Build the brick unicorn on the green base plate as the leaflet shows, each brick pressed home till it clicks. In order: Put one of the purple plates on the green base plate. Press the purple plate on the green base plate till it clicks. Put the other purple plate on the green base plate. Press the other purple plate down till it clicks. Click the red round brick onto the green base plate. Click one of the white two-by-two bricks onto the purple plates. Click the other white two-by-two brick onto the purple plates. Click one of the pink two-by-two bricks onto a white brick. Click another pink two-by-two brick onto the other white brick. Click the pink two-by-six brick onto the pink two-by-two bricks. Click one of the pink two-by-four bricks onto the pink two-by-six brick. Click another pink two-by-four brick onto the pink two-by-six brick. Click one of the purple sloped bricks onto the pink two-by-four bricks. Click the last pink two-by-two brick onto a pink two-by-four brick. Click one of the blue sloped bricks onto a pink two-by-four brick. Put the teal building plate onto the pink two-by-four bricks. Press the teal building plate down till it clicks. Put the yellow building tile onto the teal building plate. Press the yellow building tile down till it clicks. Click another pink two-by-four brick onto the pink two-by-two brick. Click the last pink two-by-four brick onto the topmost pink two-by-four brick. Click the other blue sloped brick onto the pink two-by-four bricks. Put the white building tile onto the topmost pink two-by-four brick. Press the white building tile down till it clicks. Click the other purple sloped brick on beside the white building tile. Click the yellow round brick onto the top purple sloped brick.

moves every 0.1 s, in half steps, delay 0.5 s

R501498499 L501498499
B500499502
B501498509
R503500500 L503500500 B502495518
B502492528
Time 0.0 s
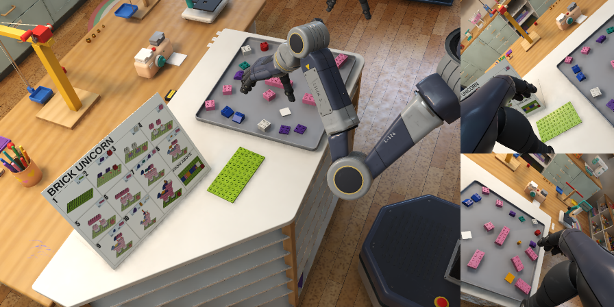C551 R558706536500600500415500552096t515488623i521606624m504606625r487607622l472604602e637689566 L499707461500600500585500448096t515512623i521394624m504394625r487393622l472396602e540706391

B503490536
B504488544
B504486551
B505484558
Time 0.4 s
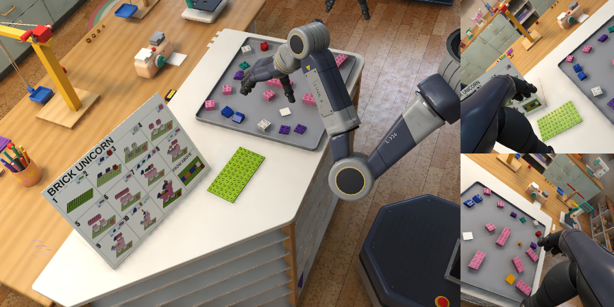C551 R557706536500600500414500550096t515488623i521606624m504606625r487607622l472604602e636689566 L499707459500600500586500450096t515512623i521394624m504394625r487393622l472396602e541706390

B506482565
B506481570
B507480574
B507479577
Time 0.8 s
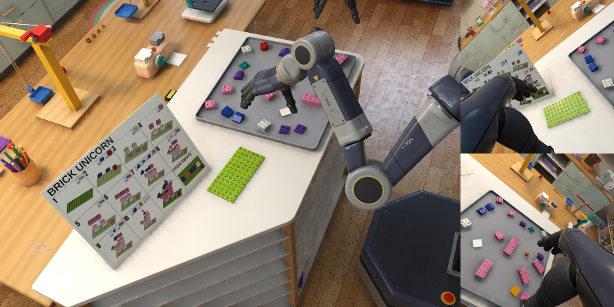C551 R547706530500600500408500540096t515488623i521606624m504606625r487607622l472604602e624689569 L499707447500600500592500460096t515512623i521394624m504394625r487393622l472396602e548706384

B507478580
B508478581
B508478581
B507479580
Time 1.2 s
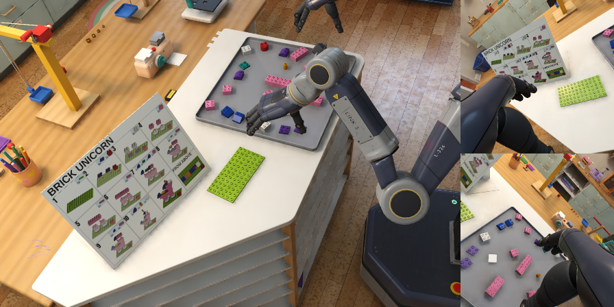C551 R535707520500600500403500523096t515488623i521606624m504606625r487607622l472604602e602689572 L502707430500600500597500477096t515512623i521394624m504394625r487393622l472396602e563706376

B507479578
B507479575
B507480571
B506482567
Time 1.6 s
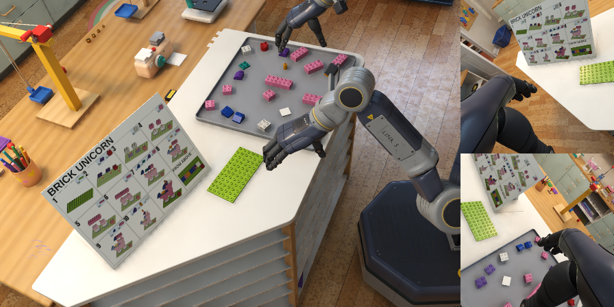C551 R520706500500600500400500496096t515488623i521606624m504606625r487607622l472604602e574689569 L512707405500600500600500504096t515512623i521394624m504394625r487393622l472396602e583706369

B505484561
B505485554
B504487547
B503489540
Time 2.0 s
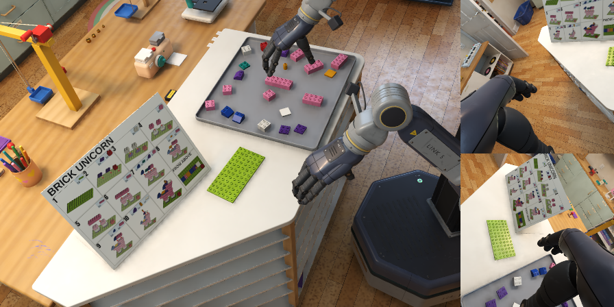C551 R512706480500600500404500473096t515488623i521606624m504606625r487607622l472604602e547689560 L527707386500600500596500527096t515512623i521394624m504394625r487393622l472396602e604706368

B503492531
B502494522
B501497513
hold
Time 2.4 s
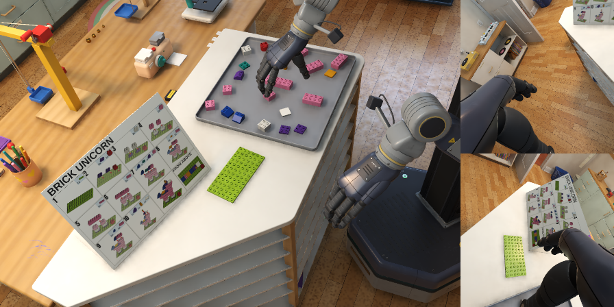C551 R509706464500600500410500456096t515488623i521606624m504606625r487607622l472604602e529689548 L540707374500600500590500544096t515512623i521394624m504394625r487393622l472396602e620706370

hold
hold
hold
hold
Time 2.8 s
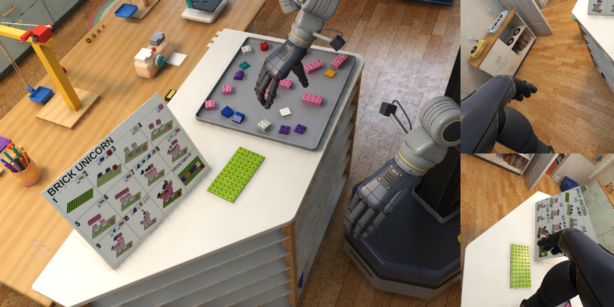C551 R508707456500600500414500449096t515488623i521606624m504606625r487607622l472604602e520689540 L547707369500600500586500551096t515512623i521394624m504394625r487393622l472396602e628706372

R501506501 L501504501
R501518501e500518500 L501518501e500518500
R501534501e499534499 L501534501e500536500
R501546501e500546500 L501546501e500546503
R501548501e503546500 L501548501e501546504
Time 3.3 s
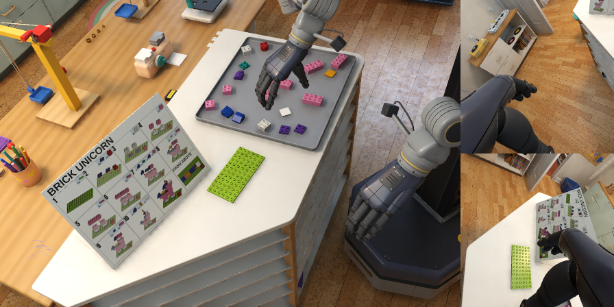C551 R509706456500600500414500448096t515488623i521606624m504606625r487607622l472604602e519689540 L548707369500600500586500552096t515512623i521394624m504394625r487393622l472396602e629706372

R501544501e503544500 L501544501e501544501
R504540501e499542499 L503540500e500540500
R504538501e499540499 L503538500e499540499
R501538501e499540499 L501538501e499540499
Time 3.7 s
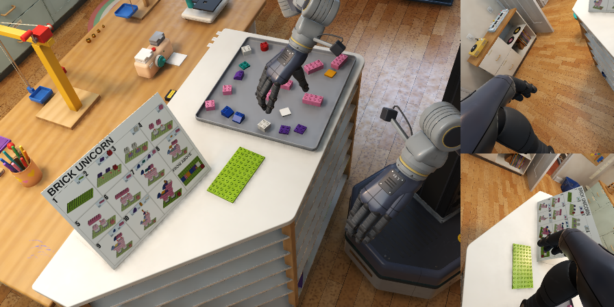C551 R508711456500600500414500448096t515488623i521606624m504606625r487607622l472604602e520693540 L548711369500600500586500551096t515512623i521394624m504394625r487393622l472396602e629710373

R501532501e497536497 L501532501e496536496
R501520501e494526494 L501520501e493526493
hold
hold
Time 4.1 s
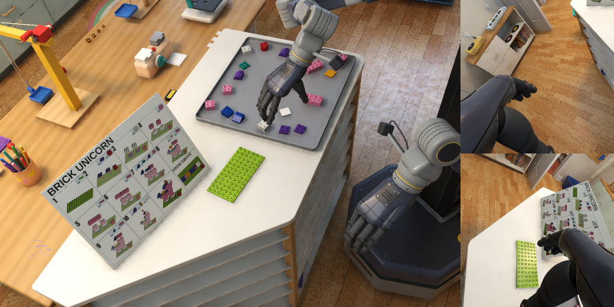C551 R508721456500600500414500449096t515488623i521606624m504606625r487607622l472604602e520703540 L548722369500600500586500551096t515512623i521394624m504394625r487393622l472396602e630720373

hold
hold
hold
Rm500499500
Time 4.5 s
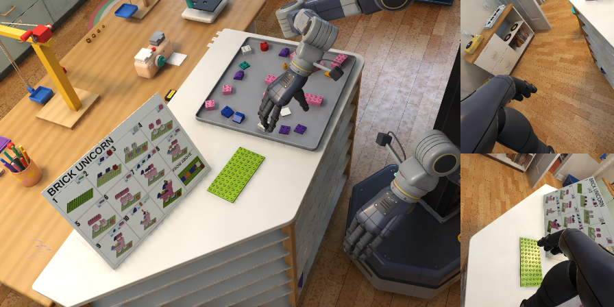C551 R508728456500600500414500448096t515488623i521606624m504606625r487607622l472604602e519711540 L548729368500600500586500552096t515512623i521394624m504394625r487393622l472396602e629728372

Ri498500500m500488501r500494501l500499500
Ri496500500m500457488r500467498l502482507
Ri495500500m502443464r502439474l505451500
Rm502459455r502447453l507439474
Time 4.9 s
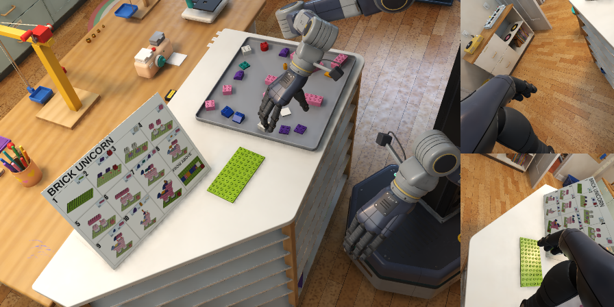C551 R508728456500600500414500448096t515488623i521606624m504606625r487607622l472604602e519711540 L548729369500600500586500551096t515512623i521394624m504394625r487393622l472396602e629728372

Ri498500500m502482467r504472453l505458452
Rl503486463
Rm500498493r500499492l500500482
Rr500500498l500501496
R503500511499502499500t500507501i500493501r500501496l501501497
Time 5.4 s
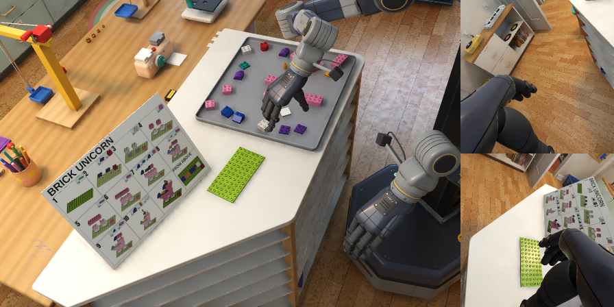C551 R508728456500600500414500448080t515488623i517606624m504561611r486567616l473580609e519711540 L548729369500600500586500551096t515512623i521394624m504394625r487393622l472396602e629728372

R505500532496504499500t500512501i500489501
R506498559494508497500t500513501i500488501
R508498581491510494500t500511497i500486491
R510500596489512495500t500511491i500486486e572534587
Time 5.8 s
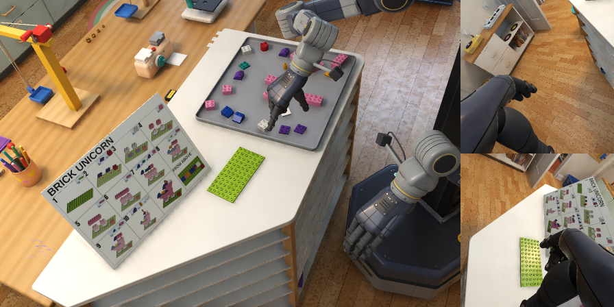C551 R508728456500600500414500448071t515488623i515605624m506543577r490539570l478538563e519711540 L548729369500600500586500551096t515512623i521394624m504394625r487393622l472396602e629728372

R511500606487516493500t501513483i501489484e593538591
R514500612487516493500i500497493e611542580
R513500613487516493500i500497496e625546566
R511502612487516496500t499500500i500501500e635546548
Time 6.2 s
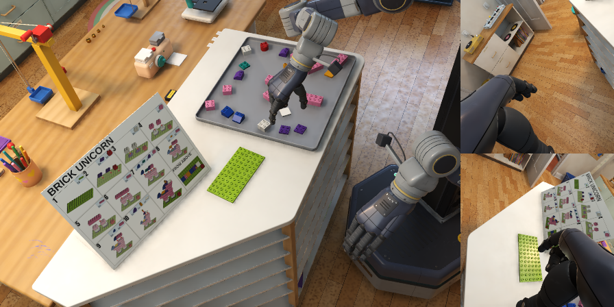C551 R509728463501600497413500451054t515499624i515594625m506543575r490540566l479539560e523714546 L548729368500600500586500551096t515512623i521394624m504394625r487393622l472396602e629728372

R511508612487514496500t499503501i501496498m500500499r500500499l500500499e640548522
R511516600489514495500t500502499i500499500m500501500r500500499l499500500e626560483
R507522579490512496500t500503499i500497500m500500499l500500499e584578428
R507526562494510497500t500499499i499500500m501500500r500500501l500500501e547584389
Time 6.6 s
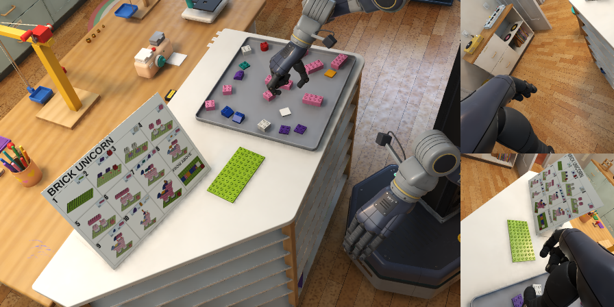C551 R511728482505599489408500460032t517514612i516578610m506543575r490540566l479539560e543723565 L548729369500600500586500551096t515512623i521394624m504394625r487393622l472396602e629728372

R506532556494510497500t500500499i500500499r500500501e528570382
R508546564491510497500m500500501e526556370
R508566575490514496500e524542367
R511572572489514495500e518524389
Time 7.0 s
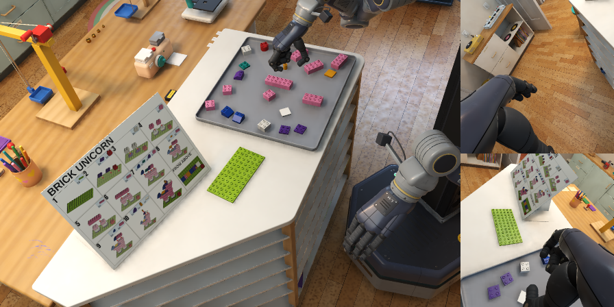C551 R514730508506597476404499472027t516517608i516576608m506543574r490540566l479539559e573735569 L548729369500600500586500551096t515512623i521394624m504394625r487393622l472396602e629728372

R511568561490512496500e513512423
R508554547493510499500e506506453
R506540537496506499500e501502473
R505522521499504499500
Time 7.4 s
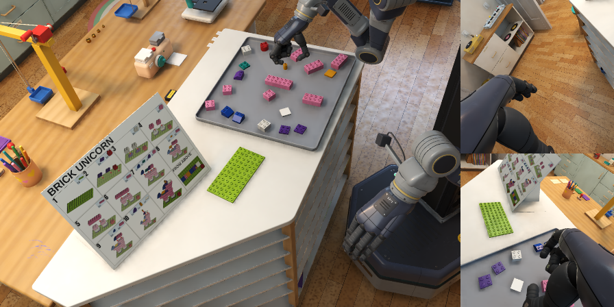C551 R514737521505595469402499479026t516518607i516576607m507543574r490540566l478539560e583751543 L548729368500600500586500552096t515512623i521394624m504394625r487393622l472396602e629728372

R502508507
R501500501500500500500
hold
hold
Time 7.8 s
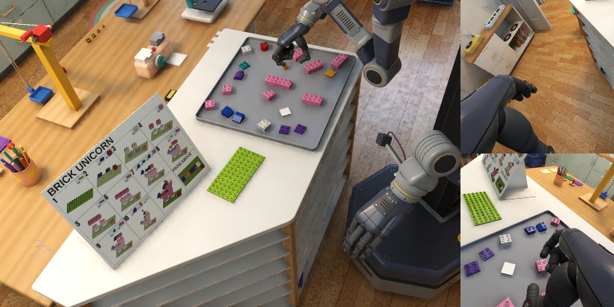C551 R516751534504592461401499489026t516518607i516576607m506543575r490540566l478539560e586755524 L548729369500600500586500551096t515512623i521394624m504394625r487393622l472396602e629728372

R501500501
hold
R501500493501496501500
R502498472507486501500
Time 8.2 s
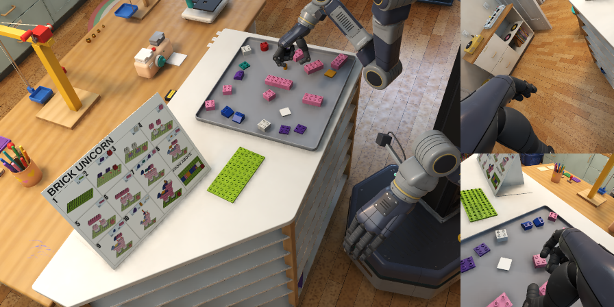C551 R517754536504591459400500490026t516518607i516576607m506543575r490540566l478539560e586754522 L548729369500600500586500552096t515512623i521394624m504394625r487393622l472396602e629728372

R502498446513474501500
R503498425516462504500
R504502415518456507500
R506510411520452508500
R506526414520450511500
R506546425519452512500
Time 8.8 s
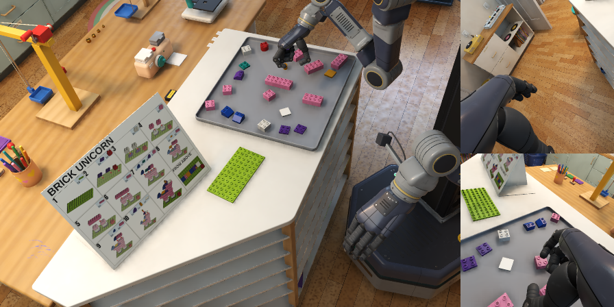C551 R517754535505592461401500488026t516518607i516576607m506543575r490540566l478539560e586754522 L548729369500600500586500551096t515512623i521394624m504394625r487393622l472396602e629728372

R506558433517452514500e536496466
R506562439516454515500e539494471
R506556448512460514500
R505544463507468513500
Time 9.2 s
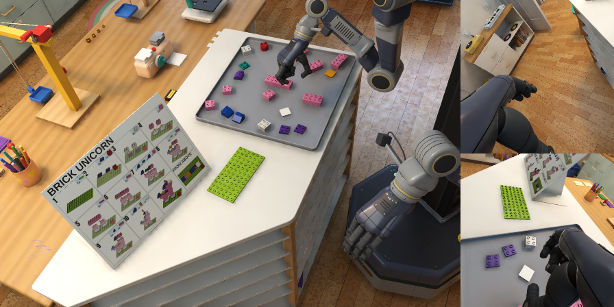C551 R517755516511597478411500455026t516518607i516576607m506543575r490540566l478539560e588754519 L548729369500600500586500552096t515512623i521394624m504394625r487393622l472396602e629728372

R504530476504478510500
R503514489
hold
R501498501500500500500
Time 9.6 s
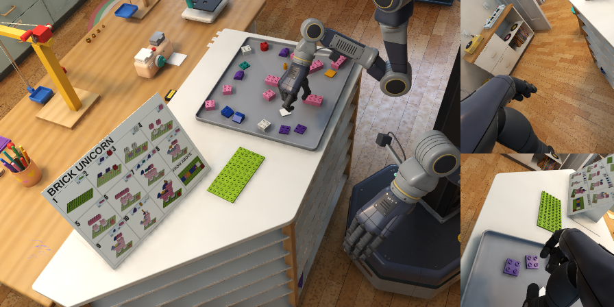C551 R518767501506600495433501426026t516518606i516576607m506543575r490540566l478539560e595753512 L548729368500600500586500551096t515512623i521394624m504394625r487393622l472396602e629728372

hold
R501506501
R500520500
R500534500
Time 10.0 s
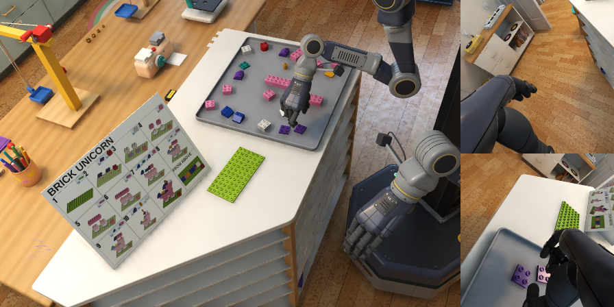C551 R519774495500600500446500416026t516518607i516576607m506543575r490540566l478539560e599752509 L548729368500600500586500551096t515512623i521394624m504394625r487393622l472396602e629728372

R501546501
R501548501
R501542501
R501530501
R501514501
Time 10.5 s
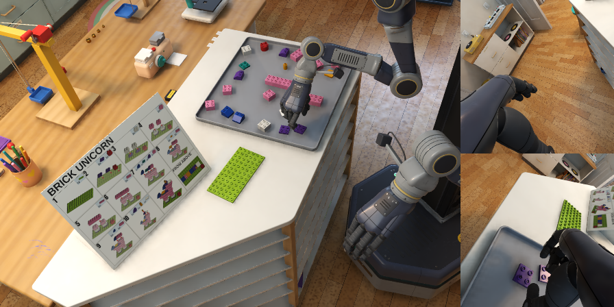C551 R518777495500600500446500416026t516518606i516576607m506543575r490540566l478539560e600752509 L548729368500600500586500551096t515512623i521394624m504394625r487393622l472396602e629728372

Ri500500501
hold
hold
R500502503
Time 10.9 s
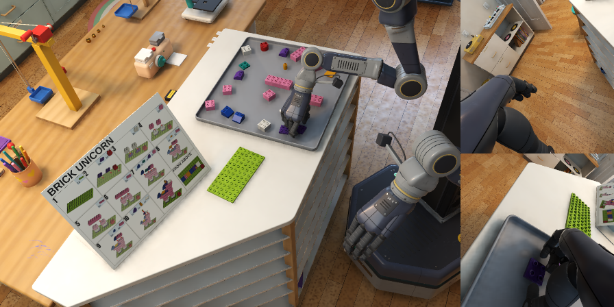C551 R518786495500600500446500416026t516518606i516576607m506543575r490540566l478539560e602751506 L548729368500600500586500551096t515512623i521394624m504394625r487393622l472396602e629728372

Rt501504500i500497501
R500502503500502500500t501505500i500496501
Ri501495501
Ri500496501
Ri500496501
Rt500501500i500495500
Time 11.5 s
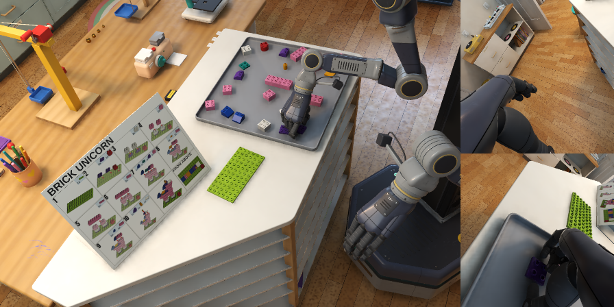C551 R518787495500600500446500416026t516518606i516575607m506543575r490540566l478539560e603751506 L548729368500600500586500551096t515512623i521394624m504394625r487393622l472396602e629728372

Rt500503500
Rt499500500i500500501
Rt500502499i500499499m500500499r500500499l501500499
Rt500504499i500496499m500500497r500500497l501500497
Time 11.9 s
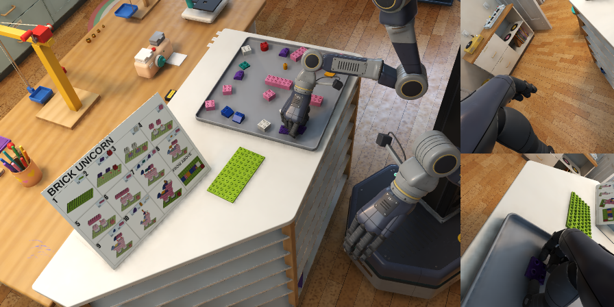C551 R518787495500600500446500416018t517523606i517570607m506543575r490540566l478539560e603751506 L548729368500600500586500552096t515512623i521394624m504394625r487393622l472396602e629728372

Rt501506498i501495498
Rm500500497r500500497l501500497
Ri501493498m500500497r500500497l501500497
Rm500500497r500500497
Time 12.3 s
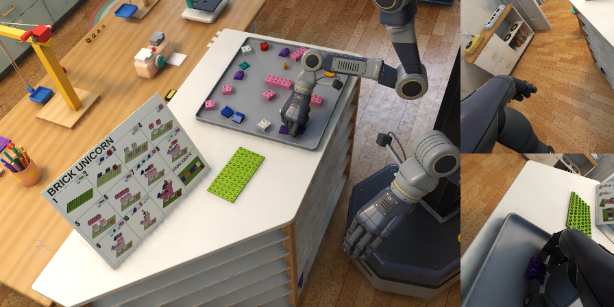C551 R518787495500600500446500416017t517524606i517567607m506543575r490540566l478539560e603751506 L548729368500600500586500551096t515512623i521394624m504394625r487393622l472396602e629728372

Rm500500497r500500497l500500498
R501500501
R501488501m500500497r500501497l500500498
R500474500
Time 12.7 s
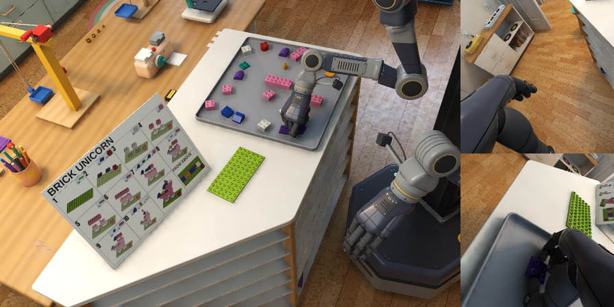C551 R518788495500600500446500416015t517525606i517568607m506544571r490540563l479539556e603751506 L548729368500600500586500551096t515512623i521394624m504394625r487393622l472396602e629728372

R490462493t500505498m500500497r500501498l500501498
R477458483499500499500
R457472464m500501498r500501499l500501499
R437488447499500499500
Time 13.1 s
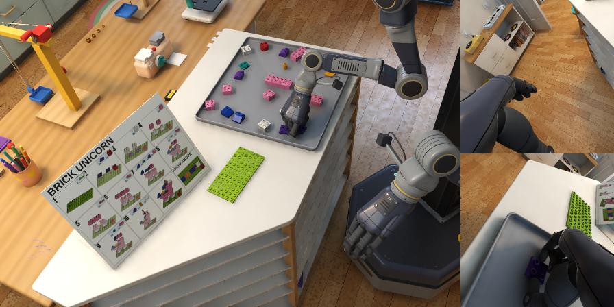C551 R518787495500600500446500416015t517525606i517567607m506544567r490540560l479539554e603751506 L548729368500600500586500551096t515512623i521394624m504394625r487393622l472396602e629728372

R426496439497500497500
R423498436m500501499r499501499l500501499
R423498436497500500500e385484567
R424498435497500500500
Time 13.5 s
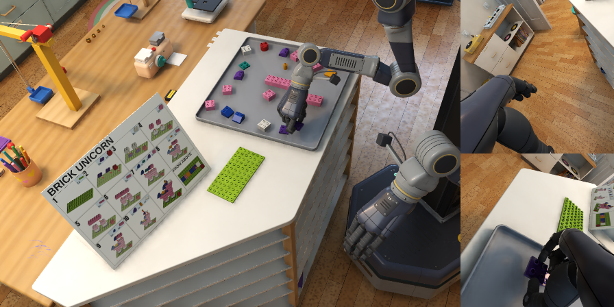C551 R515780492500600500446500416015t518525607i517567607m506544564r490541557l479540552e599753510 L548729368500600500586500551096t515512623i521394624m504394625r487393622l472396602e629728372

R423500436496500499500
R424498435
R423498436497500500500
R421498435497500500500
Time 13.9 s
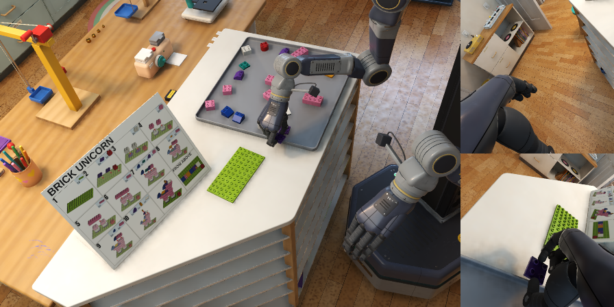C551 R499779478503600499446501416016t518525607i517567607m506545563r490542556l478541551e579754527 L548729369500600500586500551096t515512623i521394624m504394625r487393622l472396602e629728372

R423498436496500499500
R427500437
R436506446
R450512457497500500500
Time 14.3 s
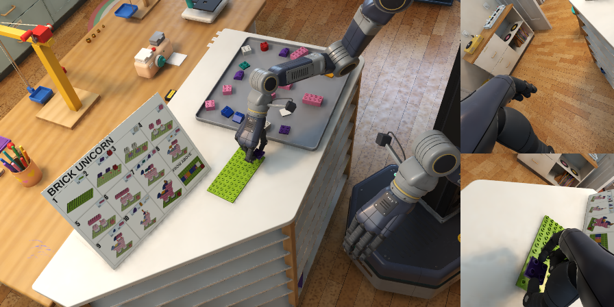C551 R482779464504600498447501416016t518525607i517567607m506545562r490542556l478541551e555747533 L548729369500600500586500551096t515512623i521394624m504394625r487393622l472396602e629728372

R471522475
R490530493
R500522503
hold
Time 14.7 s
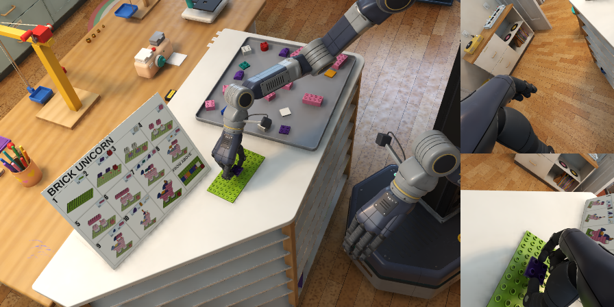C551 R465779450506600497447501415016t518525607i517567607m506545562r490542556l478541551e536737525 L548729369500600500586500552096t515512623i521394624m504394625r487393622l472396602e629728372

hold
hold
hold
hold
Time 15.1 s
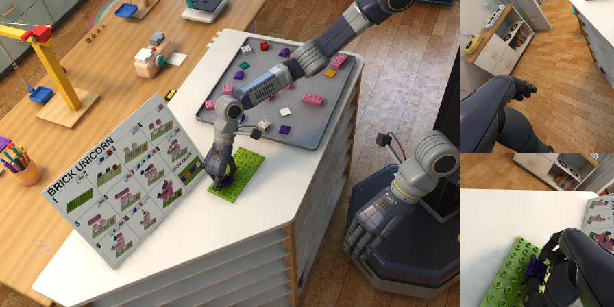C551 R460785446507600496447501415016t518525607i517567607m506545562r490542556l478541551e530731517 L548729368500600500586500552096t515512623i521394624m504394625r487393622l472396602e629728372

R504498501
hold
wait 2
R500498500500498500500
R499498499503496500500
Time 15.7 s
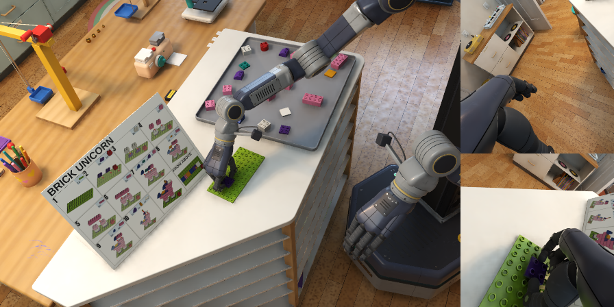C551 R460785446506600496447500415016t518525607i517567607m506545562r490542556l478541551e530732518 L548729369500600500586500551096t515512623i521394624m504394625r487393622l472396602e629728372

R500500497
R501504499
R501506501
R501506501
hold
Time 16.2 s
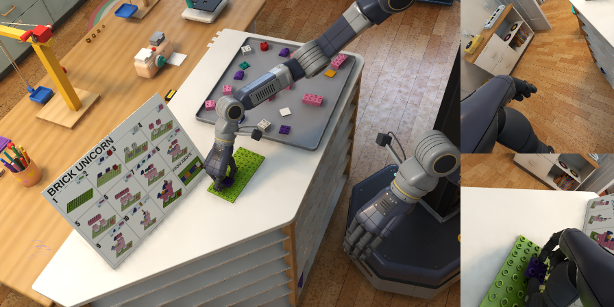C551 R460785446507600496448500415016t518525607i517567607m506545562r490542556l478541551e530732518 L548729369500600500586500551096t515512623i521394624m504394625r487393622l472396602e629728372

hold
Rt498505498r500501500
hold
Rt499504498i501495498
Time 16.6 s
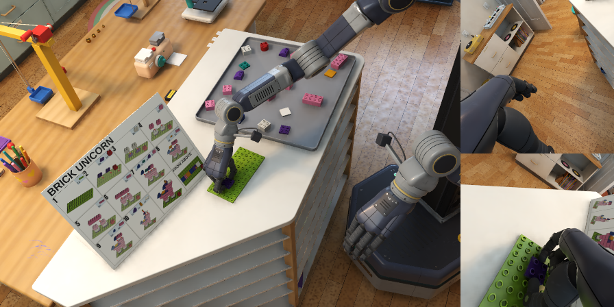C551 R460786445507600497448501414016t518525607i517567607m506545562r490542556l478541551e530731516 L548729369500600500586500551096t515512623i521394624m504394625r487393622l472396602e629728372

Rt500501500i500498500
Rt500499500i500501500r500499500
Rt500497500i500502500
Rt500496500i500503500
Rt500495500i500504500
Ri499504500
Ri499504500
Rt499498501
hold
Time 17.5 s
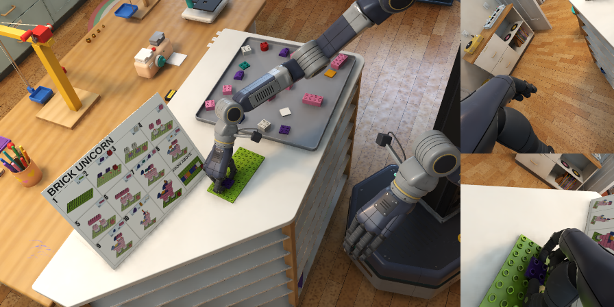C551 R460786445507600497448501414019t517523606i517569607m506545562r490542556l478541551e530731516 L548729369500600500586500552096t515512623i521394624m504394625r487393622l472396602e629728372

hold
R501500504i500501501m500498512r500498510l501498508
R501498504t499502500i500498500m500498511r500498509
Rt500505499i501495499m500499505r500500504l501499504
R501494501499500501500m500500497r500500497l500501498
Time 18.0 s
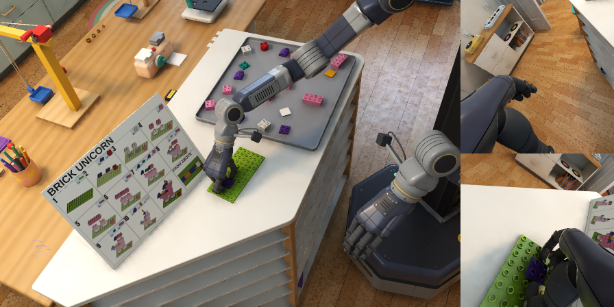C551 R460786445507600497448501414025t517519606i517573607m506545562r490542556l478541550e530731516 L548729369500600500586500551096t515512623i521394624m504394625r487393622l472396602e629728372

R501482501497502511500t500499500i500502500m500500502r500500502l500500502e506506517
R503474503496504518500i499504501r500500502l500500502
R504482501497502514500r500500502
R503492500r500500501l500500501
R501498499500500500500
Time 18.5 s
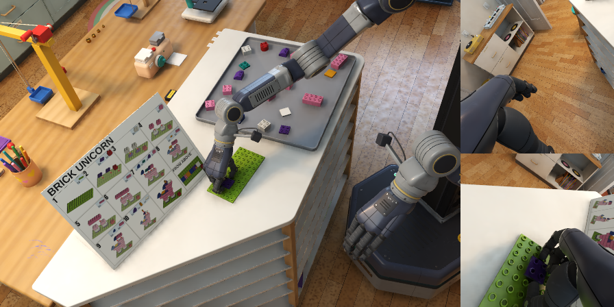C551 R460786445507600497448501414021t516521606i517572607m506543572r490540564l479539558e530731516 L548729369500600500586500551096t515512623i521394624m504394625r487393622l472396602e629728372

Rt501504500i501496500r500500501
Rt501512500i501488500
R503498503
Rt501508500i501495500
